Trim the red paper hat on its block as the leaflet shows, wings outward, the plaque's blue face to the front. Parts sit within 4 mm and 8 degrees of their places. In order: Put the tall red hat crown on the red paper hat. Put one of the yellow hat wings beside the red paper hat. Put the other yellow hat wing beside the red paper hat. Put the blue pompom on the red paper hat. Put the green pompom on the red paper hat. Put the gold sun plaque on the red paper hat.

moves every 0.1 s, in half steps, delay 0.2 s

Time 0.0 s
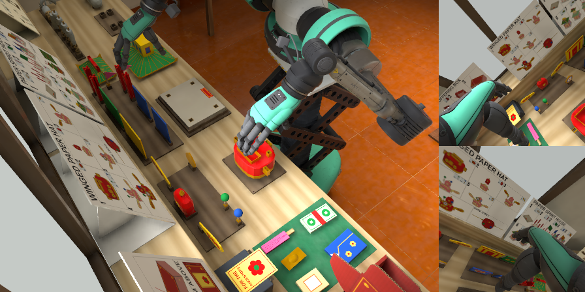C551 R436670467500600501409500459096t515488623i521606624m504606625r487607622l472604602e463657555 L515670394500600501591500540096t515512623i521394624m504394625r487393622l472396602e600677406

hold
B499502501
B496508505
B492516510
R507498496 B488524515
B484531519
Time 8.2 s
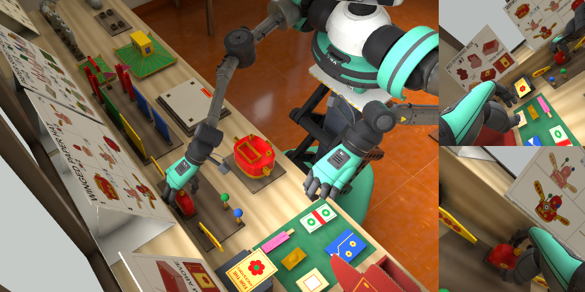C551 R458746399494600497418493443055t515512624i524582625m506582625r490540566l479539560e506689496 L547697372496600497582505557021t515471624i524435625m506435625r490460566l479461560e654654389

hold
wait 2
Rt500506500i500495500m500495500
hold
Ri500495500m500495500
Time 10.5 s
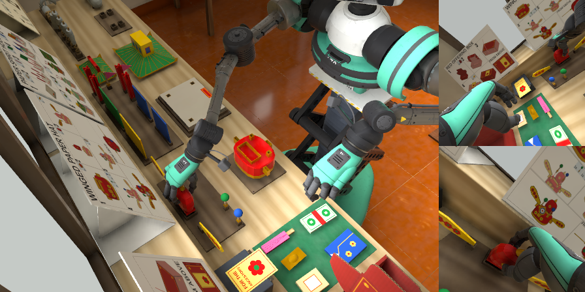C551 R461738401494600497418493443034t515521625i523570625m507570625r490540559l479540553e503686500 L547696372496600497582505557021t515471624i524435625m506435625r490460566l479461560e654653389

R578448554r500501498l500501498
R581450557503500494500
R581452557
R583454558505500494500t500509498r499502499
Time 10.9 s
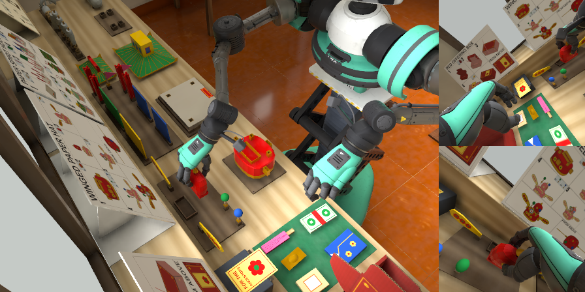C551 R473729409495600497418494443034t515521625i523570625m507570625r490541557l478541552e495682512 L547697372496600497582505557021t515471624i524435625m506435625r490460566l479461560e654653389

R585456558505500494500
R585458558
R585468558504500496500
R584480557504500496500
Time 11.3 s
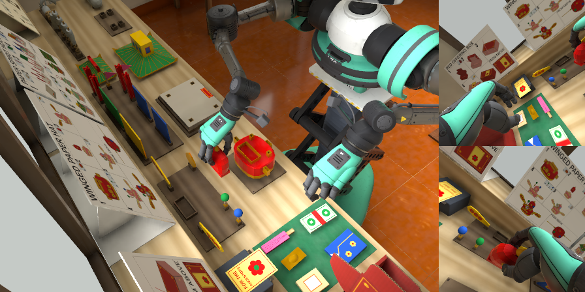C551 R492718422498600499418498443034t515521624i523570625m507570625r490543556l478541551e492678520 L547697372496600497582505557021t515471624i524435625m506435625r490460566l479461560e654653389

R575498551
R559516542
R538526527
R519528512e500520503
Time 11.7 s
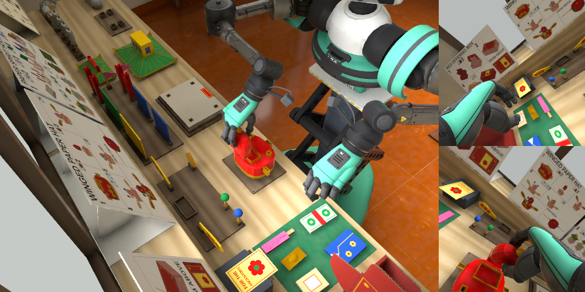C551 R506717432499600500418499443034t515521624i523570625m507570625r490543556l478541551e491677524 L547697372496600497582505557021t515471624i524435625m506435625r490460566l479461560e654653389

R506518503
hold
R500502500
hold
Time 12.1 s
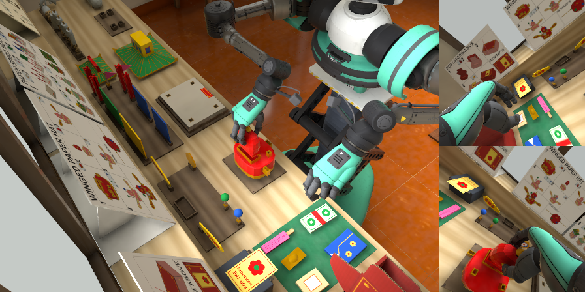C551 R509721434500600500418500443034t515521624i523570625m507570625r490543556l478541551e491680524 L547697372496600497582505557021t515471624i524435625m506435625r490460566l479461560e654653389

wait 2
R501506501499498501500
R503512503499496504500
R503516503499496504500
R500514503
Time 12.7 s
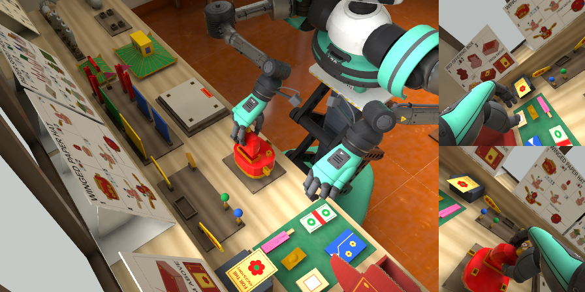C551 R509722434499600500418499443034t515521624i523570625m507570625r490543556l478541551e491680525 L547697372496600497582505557021t515471624i524435625m506435625r490460566l479461560e654653389

R499516501
R500518500
R500514500
R500510500
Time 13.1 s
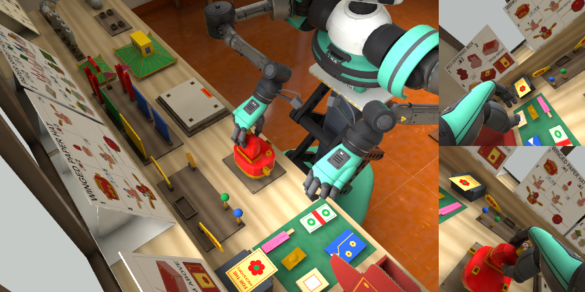C551 R509725434498600500419498442034t515521624i523570625m507570625r490543556l478541551e491682525 L547697372496600497582505557021t515471624i524435625m506435625r490460566l479461560e654653389

hold
hold
hold
R500500500t501507499i500497500m499497499
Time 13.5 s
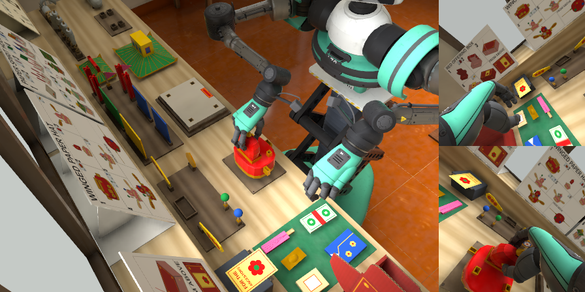C551 R509727434498600500419498442034t515521624i523570625m507570625r490543556l478541551e491682525 L547697372496600497582505557021t515471624i524435625m506435625r490460566l479461560e654653389

Rt500502500i500499500m500499500
Rt500499500i500501500m500501500
R501494501t500499500
R501486501t500498500i500502500m500502500
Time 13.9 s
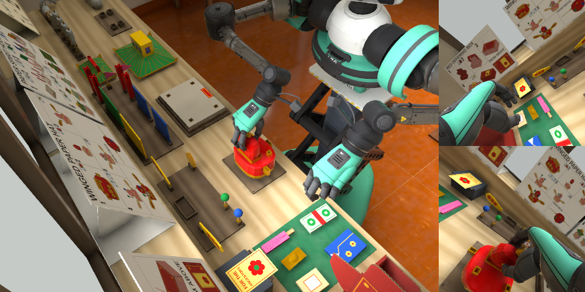C551 R509727434498600500419498442037t515519624i524571626m506571626r490543556l478541551e491682525 L547697372496600497582505557021t515471624i524435625m506435625r490460566l479461560e654653389

R500474500t500498500i500503500m500503500
R494454503t500495500i500506500m500507500r500499501l500499501
R483438506t500492500i500509500m500510500r500499502
R450444516t500494500r500498506l501498505
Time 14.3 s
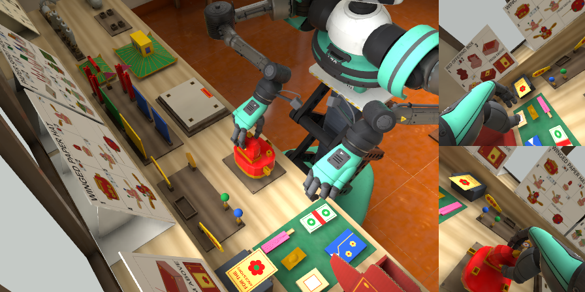C551 R509722434498600500419498442043t515517624i524575626m507575626r490543556l478541551e491680525 L547697372496600497582505557021t515471624i524435625m506435625r490460566l479461560e654653389

R417464524t500497500r500499504l501499504
R395490522499502501500r500499507
R390508512l500500502
R391524497r500499503
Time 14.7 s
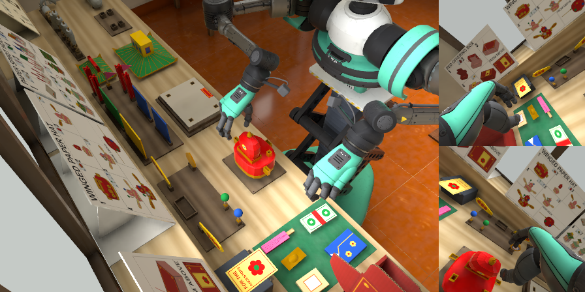C551 R495714438497600499419498442056t515511624i524582626m507583626r490541562l478540555e489677534 L547697372496600497582505557021t515471624i524435625m506435625r490460566l479461560e655653389

R393530485499500501500r500500502l500500502
R397538475
R399542471497502503500l501500502
R400544467
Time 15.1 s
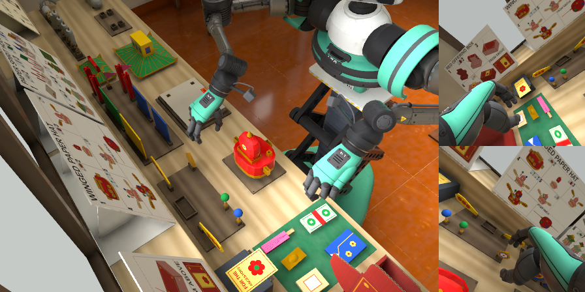C551 R473720436497600499419497442056t515511624i524582626m507583626r490540566l478539558e489679536 L547697372496600497582505557021t515471624i524435625m506435625r490460566l479461560e655653389

R403546464
R407546465497500503500l500500501
R413548468
R427542473
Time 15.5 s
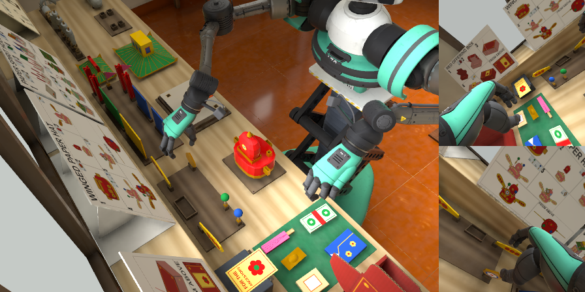C551 R453729429497600499418497443056t515511624i524582626m507583626r490541566l479539559e490683529 L547697372496600497582505557021t515471624i524435625m506435625r490460566l479461560e654653389

R444538478
R467530486
R487524491
hold
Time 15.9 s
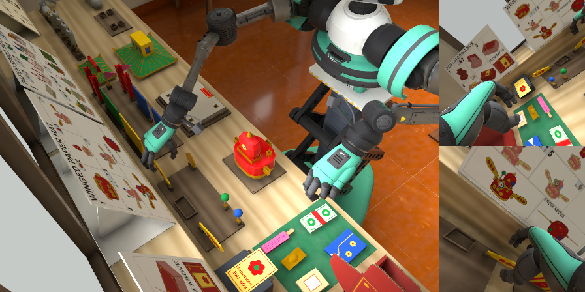C551 R441737425496600498418496443056t515511624i524582626m507583626r490541566l478539560e493685520 L547697372496600497582505557021t515471624i524435625m506435625r490460566l479461560e654653389

R501504499
hold
hold
hold
R503512500t500506500i500494500m500494500
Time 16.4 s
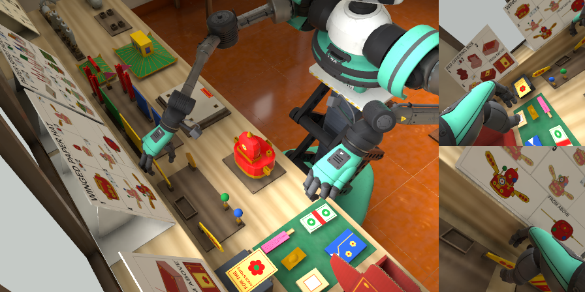C551 R441739425495600498418495443056t515511624i524582626m507583626r490541566l478539560e493686520 L547697372496600497582505557021t515471624i524435625m506435625r490460566l479461560e654653389

R503524500500502500500t500511500i500489500m500488500
R503542500t500512500i500488500m500487500
R500550500t500511500i500489500m500489500
R500546500t500505500i500494500
R500532500t500503500
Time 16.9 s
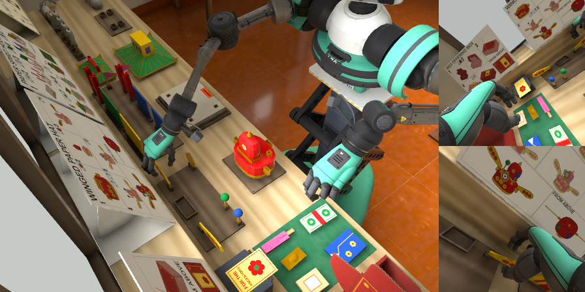C551 R441746424496600498418495443030t515523625i524569626m507569626r490541566l478539560e494689519 L547697372496600497582505557021t515471624i524435625m506435625r490460566l479461560e654653389

Ri500498499m500498499
Rt500506499i500496499m500496499r500500498l501500499
R500500500t500501500i500499500m500499500r500499500l501500500
Rt500501500i500501500m500501500
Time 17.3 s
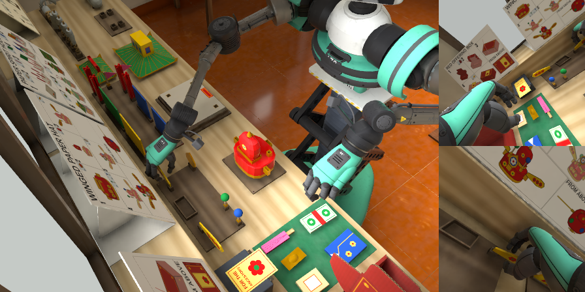C551 R441750424495600498418495443024t515526625i524565625m506565625r490541566l478539560e494691518 L547697372496600497582505557021t515471624i524435625m506435625r490460566l479461560e654653389

Rr500500501
Ri500501500
hold
hold
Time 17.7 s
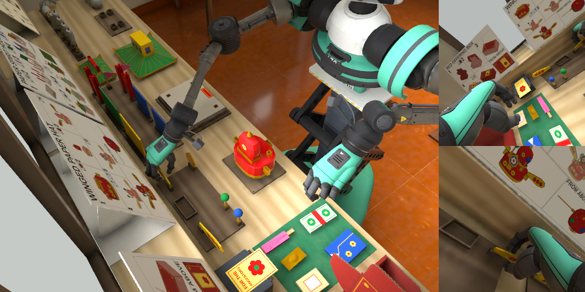C551 R441750424495600498418495443022t515528624i524565625m507565625r490540566l479539560e494691518 L547697372496600497582505557021t515471624i524435625m506435625r490460566l479461560e654653389

Rt500505500i500496500m500495500
hold
Rt500505500i500496500m500495500
Rt500505500i500496500m500495500
Rt500504500i500496500m500495500
Rt500505500i500496500m500495500
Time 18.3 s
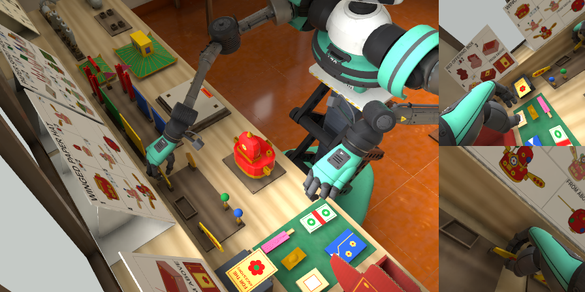C551 R441750424495600498418495443010t515534624i524560625m507559625r490540566l479539560e494691518 L547697372496600497582505557021t515471624i524435625m506435625r490460566l479461560e654653389

Rt500505500i500496500m500495500
Rt500505500i500496500m500495500
Rt499500500i500495500m500500499
Rt500504499i499499500m499497499
